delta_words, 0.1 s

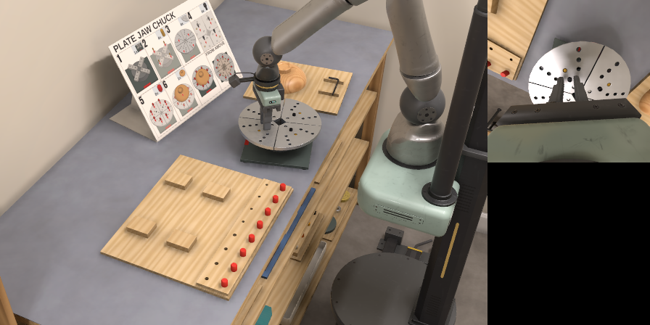R 62 1099 1469, 0 100 0, -24 0 97, 19. Base. Camera 1205, 0 65 76, 100 0 0

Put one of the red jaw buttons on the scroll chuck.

R right 5 up 17 near 19 ccw 6 open 3 B500500500
